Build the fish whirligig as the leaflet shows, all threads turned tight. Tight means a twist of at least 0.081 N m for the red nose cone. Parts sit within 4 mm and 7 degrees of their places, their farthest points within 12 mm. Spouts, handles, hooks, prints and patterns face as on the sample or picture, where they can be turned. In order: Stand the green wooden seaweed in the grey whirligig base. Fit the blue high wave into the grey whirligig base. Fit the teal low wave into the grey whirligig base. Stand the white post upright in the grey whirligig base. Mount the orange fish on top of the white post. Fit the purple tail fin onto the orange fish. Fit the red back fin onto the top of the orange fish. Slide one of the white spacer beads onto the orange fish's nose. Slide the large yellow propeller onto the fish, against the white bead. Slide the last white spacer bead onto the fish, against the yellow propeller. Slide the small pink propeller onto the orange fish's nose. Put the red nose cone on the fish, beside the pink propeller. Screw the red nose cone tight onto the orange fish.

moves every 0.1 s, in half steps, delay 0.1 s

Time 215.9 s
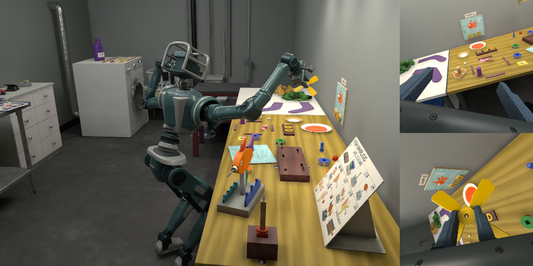C519 R632597694558564550475573436027e552617647 L481603851593528477466543416110e403657865

B478470469
B477469468
B476467466
B475466464
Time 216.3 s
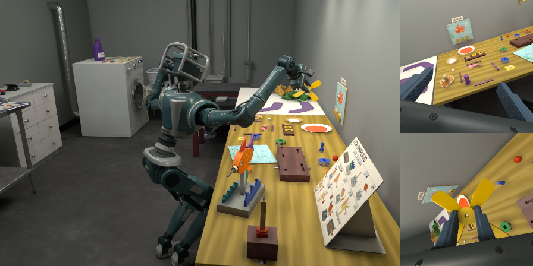C519 R624597663563564545469573439027e541617623 L489603833591528468459543420110e412657854

B474465463
B473464462
B472463462
B472463461
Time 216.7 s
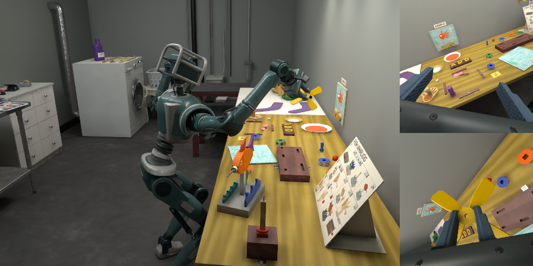C519 R613597631567564538463573442027e523617596 L496603813587528460451543424110e422657840

B472462460
B472462460
B472462461
B472463461
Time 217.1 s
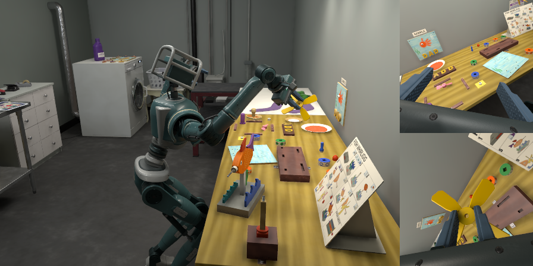C519 R592597588571564529456573448027e502617570 L501603785581528448441543432110e431657824

B473464462
B473464462
B474465464
B475467465
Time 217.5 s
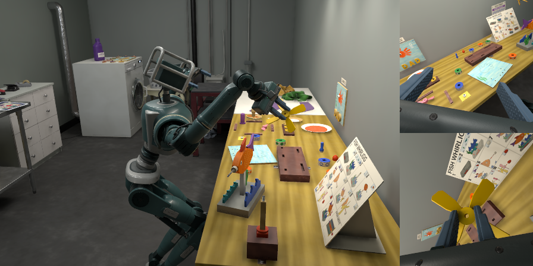C519 R570597554574564520450573453027e477617546 L502603761574528439433543439110e438657808

B477468467
B478470468
B479471470
B481473473
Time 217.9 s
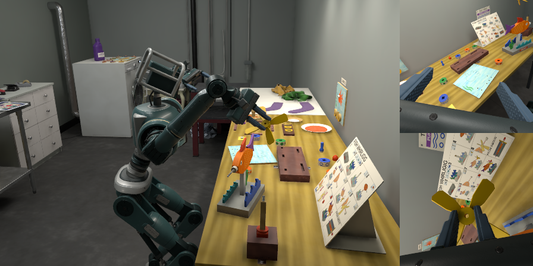C519 R547597527576564512445573459027e454617529 L501603739567528431427543447110e442657793

B482475475
B484478477
B486481479
B488483482
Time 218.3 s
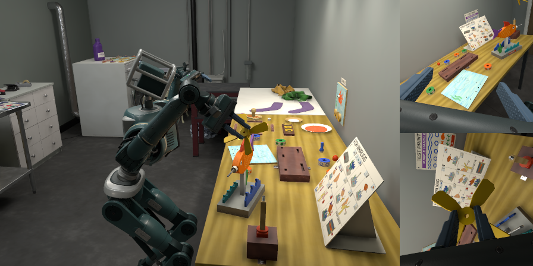C519 R527597507577564506442573463027e435617516 L499603723561528426423543453110e444657781

B489486485
B492489488
B494491491
B496494494
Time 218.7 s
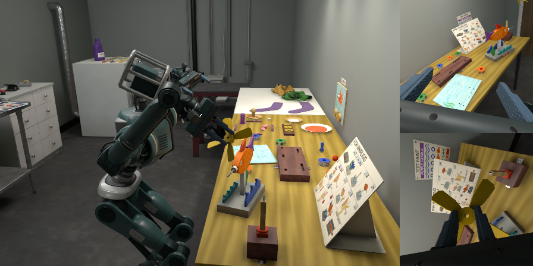C519 R515597497577564502441573466027e423617510 L497603713558528424421543456110e445657774

B498497497
hold
hold
hold
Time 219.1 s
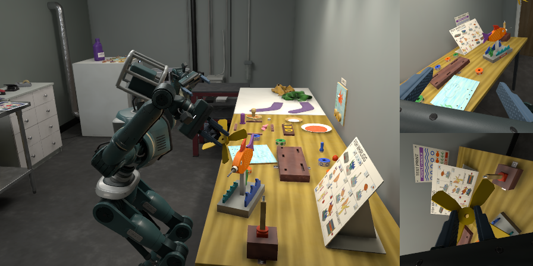C519 R512597494577564501440573467027e420617509 L496603711557528423421543457110e445657772

hold
R498508504504498499500
R498518510509498495500
R496532517516496492500
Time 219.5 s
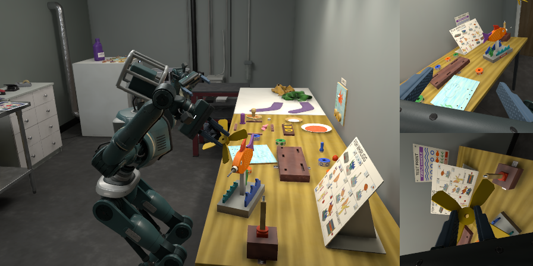C519 R512598495577564503440573467027e420618509 L496603711557528423421543457110e445657772

R492542525522492489500
R493554532527490488500
R491562536530488486500
R489564537533488483500
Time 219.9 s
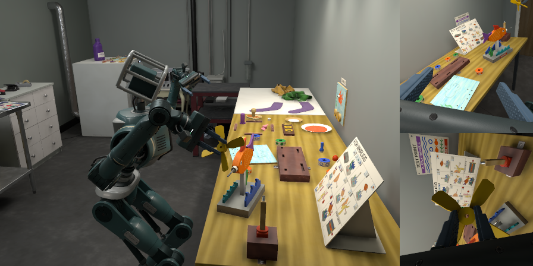C519 R510605499581557513447581475027e416630507 L496603711557528423421543457110e445657772

R488562536534488485500
R490562535534488485500
R491562536533488483500
R488562536531488485500e470578527
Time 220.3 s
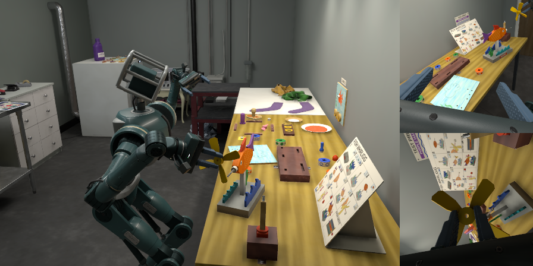C519 R508621508585539535460591496027e410650509 L496603711557528423421543457110e445657772

R490560535531488487500e474574532
R496554532528490487500e484566531
R504546533524492488500
R511534529515494493500
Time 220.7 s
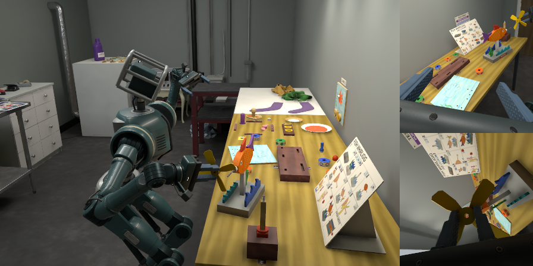C519 R506634515585519549470594515027e405667516 L496603711557528423421543457110e445657772

R516520523509496495500
R516512516
R512506508
R507502505
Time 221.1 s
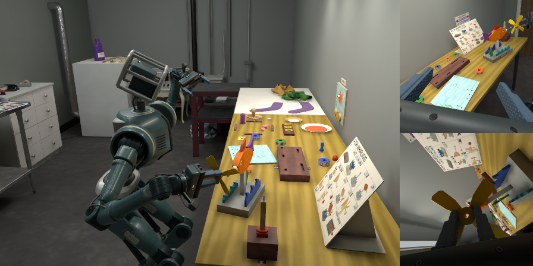C519 R509639520584511553474594522027e405672519 L496603711557528423421543457110e445657772

hold
R500500500
hold
R500500497
R505502496
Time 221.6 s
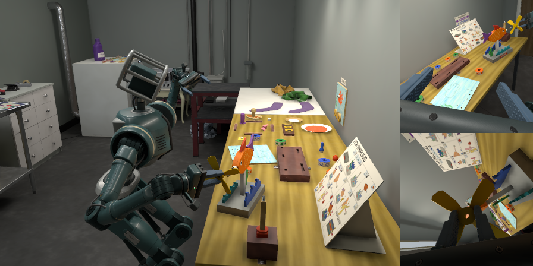C519 R510640521584512553473594522027e405672518 L496603711557528423421543457110e445657772

R508506494500502500500
R511508491
R514510491500502500500
R515508493
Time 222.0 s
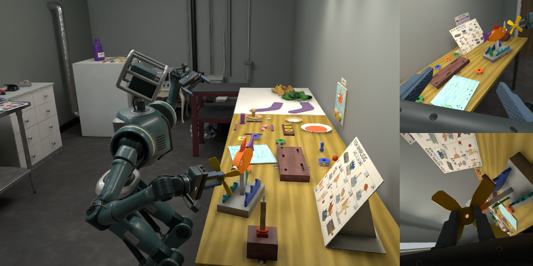C519 R511641520585512552474594522027e405672518 L496603711557528423421543457110e445657772

R513506497500502500500
R511504504
R508502506
R506500508
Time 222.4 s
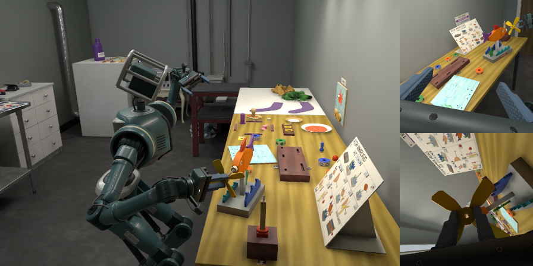C519 R514642519585512551474594522027e407671517 L496603711557528423421543457110e445657772

R506500511
R506500511
R505500509
R504500507
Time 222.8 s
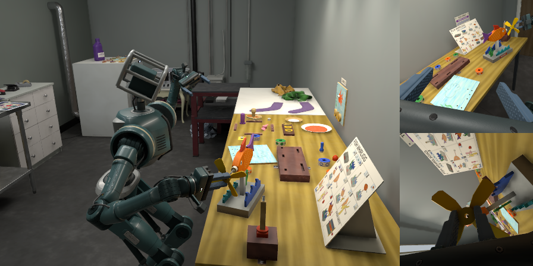C519 R516642521585512551474594522027e407671517 L496603711557528423421543457110e445657772

R502500509
R502502509
R504502507
R505502506
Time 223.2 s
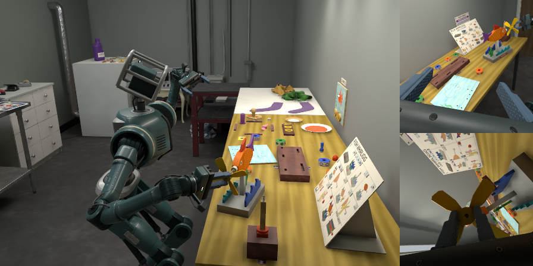C519 R516643523585512551474594522027e407671517 L496603711557528423421543457110e445657772

R504502507
hold
R501500502
R501500502
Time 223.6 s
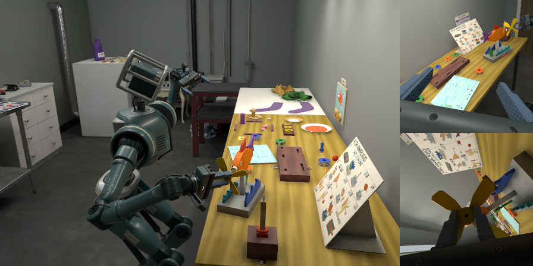C519 R517643524585512551474594522027e407671517 L496603711557528423421543457110e445657772

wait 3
R500500500498500501500
R501500502494500502500
R501500504493500504500
R502498506489500506500
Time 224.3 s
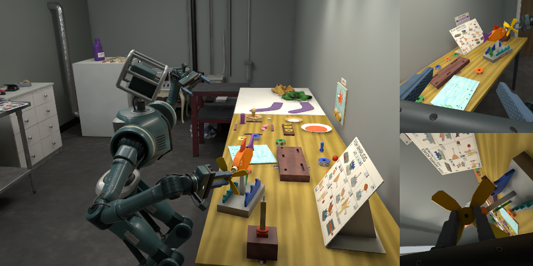C519 R517643524585513551473594520027e407670516 L496603711557528423421543457110e445657772

R502498506491498505500
R504498507494498502500
R506500508
R505500509
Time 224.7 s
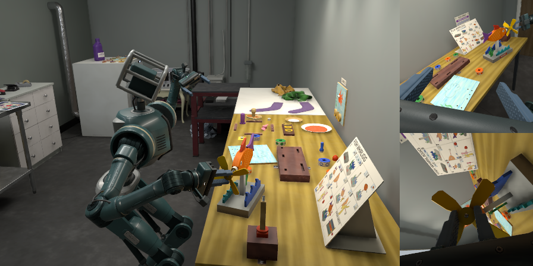C519 R518643526584519551470594515027e407667515 L496603711557528423421543457110e445657772

R505500509
R505500509
R505498509
R505498509
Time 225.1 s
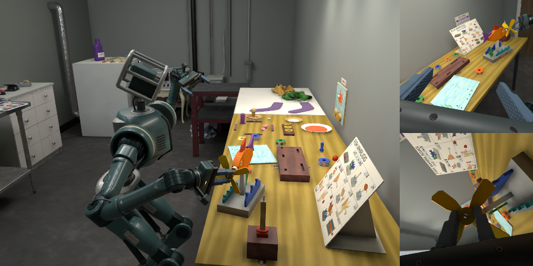C519 R519643528584520551469594514027e407666515 L496603711557528423421543457110e445657772

R503500510
R503500510
R506500511
R506500511
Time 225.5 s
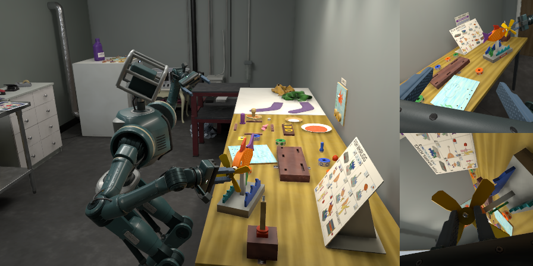C519 R520642530584520551470594514027e408665514 L496603711557528423421543457110e445657772

R505500509
R505500509
R505498509
R505498509
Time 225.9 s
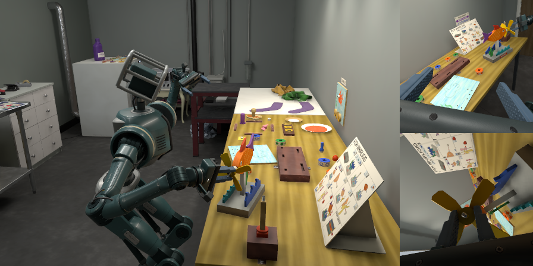C519 R521642532584519551470594514027e408664514 L496603711557528423421543457110e445657772

R504500507
R504500507
hold
hold
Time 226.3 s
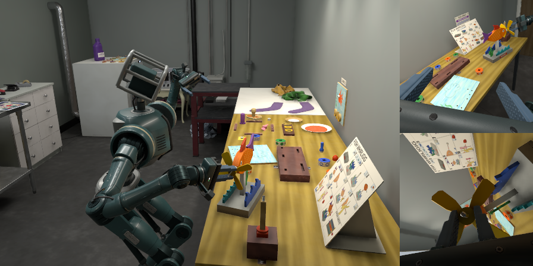C519 R522642534584520551470594514027e408664513 L496603711557528423421543457110e445657772

hold
R500500500500500500519
hold
hold
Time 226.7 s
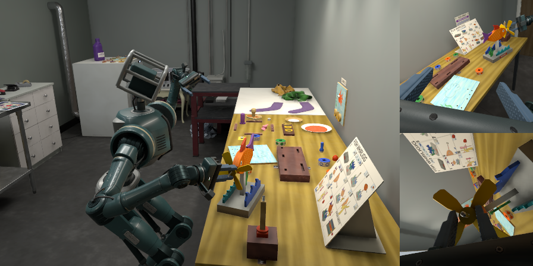C519 R522642534584520551470594514036e408663513 L496603711557528423421543457110e445657772

hold
hold
hold
R496500498
